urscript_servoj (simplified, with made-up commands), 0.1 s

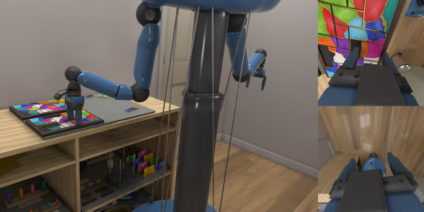R joints 52 30 84 0 -114 0, 403 -624 131, 0 0 -100, -78 -62 0, 94. L joints 84 -2 113 0 -111 -145, 114 550 44, 0 0 -100, -88 -48 0, 70. Torso joints 727. Base. Camera -1180 497 532, 92 -26 -30, -25 -97 6
right: servoj([0.9014, 0.5318, 1.4657, 0.0003, -1.9955, -0.0020])
right: rq_move(0)
left: servoj([1.4674, -0.0320, 1.9726, -0.0049, -1.9372, -2.5367])
left: rq_move(66)
set_torso([0.727])
set_base([0.000, 0.000, 0.0000])

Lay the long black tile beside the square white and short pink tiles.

right: servoj([0.9014, 0.5325, 1.4641, 0.0003, -1.9949, -0.0020])
left: servoj([1.4382, -0.0391, 2.0123, 0.0007, -1.9765, -2.4967])
left: rq_move(150)
set_base([0.000, 0.000, -0.0002])
